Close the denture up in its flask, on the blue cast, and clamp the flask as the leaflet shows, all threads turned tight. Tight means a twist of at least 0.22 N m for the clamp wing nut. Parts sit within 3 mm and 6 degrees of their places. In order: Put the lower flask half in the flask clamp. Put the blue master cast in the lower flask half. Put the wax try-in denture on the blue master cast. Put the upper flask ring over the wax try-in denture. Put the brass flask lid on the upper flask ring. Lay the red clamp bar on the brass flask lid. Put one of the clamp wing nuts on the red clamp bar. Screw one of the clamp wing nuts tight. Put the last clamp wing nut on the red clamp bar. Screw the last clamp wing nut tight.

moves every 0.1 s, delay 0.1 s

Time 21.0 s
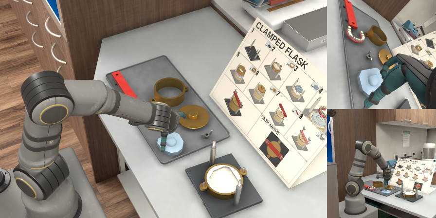C546 R504746464500600500544500590078t510482600i516526570m504620594e442652406

Ri501556532m500475508
Rm500491502
Ri500524498
Ri500512497
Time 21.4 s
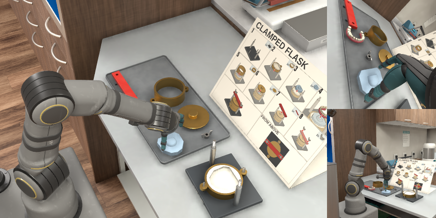C546 R504746464500600500544500590080t513489603i518577607m504592605e442652406

hold
hold
hold
R501505500t500501500m500499500
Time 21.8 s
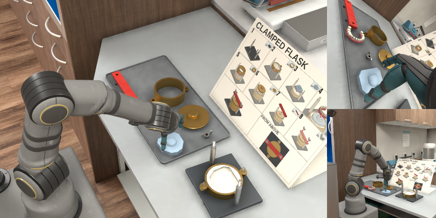C546 R504746464500600500544500590080t513490603i518589604m504590605e442652406

R501510500
R501514499499499501500
R500516500i500499500
R501514499
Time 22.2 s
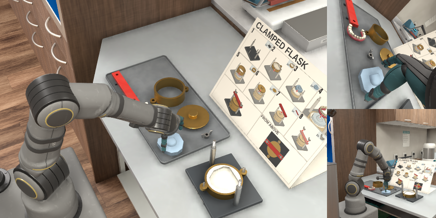C546 R504749464500600500543500590080t513491603i518589604m504589605e445653405

R500511500500500500500
R501507499i500501500
hold
hold
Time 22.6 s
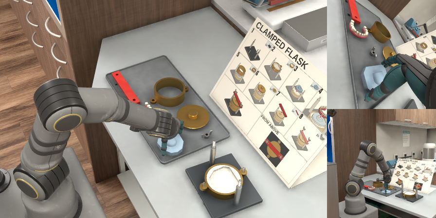C546 R504753464500600499543501590080t513491603i518589604m504589605e449654403

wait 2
Rt500509501i500495501m500495500
hold
Rt500509501i500495501m500495500
Rt500502500i500499500m500495500
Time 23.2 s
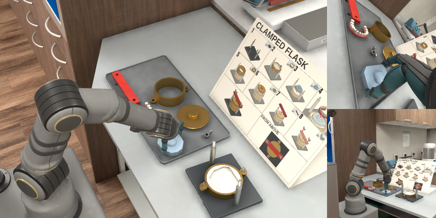C546 R504753464500600500543501590075t513497604i518585605m504585605e449654403

Rm500495500
Rt500506501i500497501m500499500
Rt500513501i500492501m500498500
Rt500520501i499488502m500496501
R501494500500501500500t500520501m500494501
R501485500500504500500t501520500i499488502
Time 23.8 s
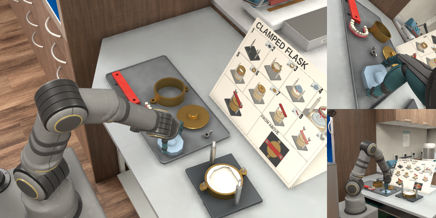C546 R504753464500600499543501590072t513499604i518584605m504584605e449654403

R503473498500509500500m500493500
R505463496500515500500t501519500
R508456492500521500500i500487502
R512454488500524500500e446495535
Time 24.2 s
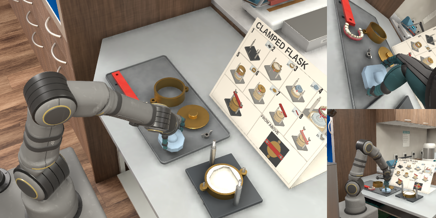C546 R505747463500600499550501587072t513500604i517584605m504584605e441652407

R516455484500526500500
R520458480500526500500
R523461477500526500500
R526464474500526500500
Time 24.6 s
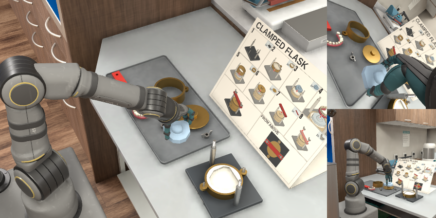C546 R509732459500600500571500570072t513499605i518584605m504584605e426651417

R529468471500526500500
R531471470500527500500
R532474468500527500500e505504517
R533476468500527500500e509505518
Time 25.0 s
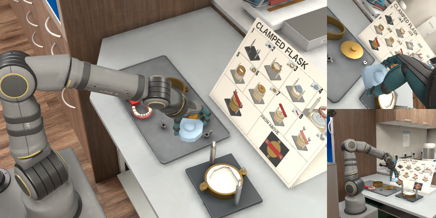C546 R517722450500600500588500547072t513499605i518584605m504584605e422652423

R534480466500526499500e514505517
R535485466500526499500
R535492465500526499500
R534502467500525500500
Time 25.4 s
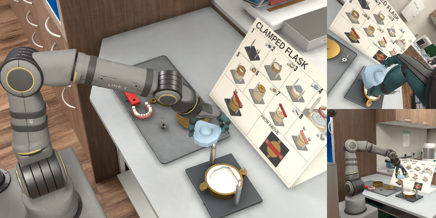C546 R528715440500600500598500520072t513499605i518584605m504584605e426653428

R530514470500525500500
R525528475499525500500
R518538482499526500500
R512546488499526499500
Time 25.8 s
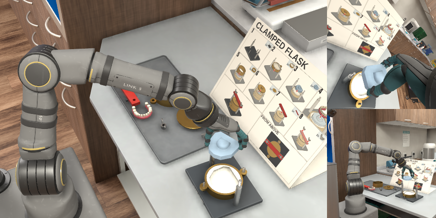C546 R537718430500600500600500493072t513499605i518584605m504584605e435656435

R507549493500526499500
R504549495500525499500
R502544497500522500500
R501537499500518500500
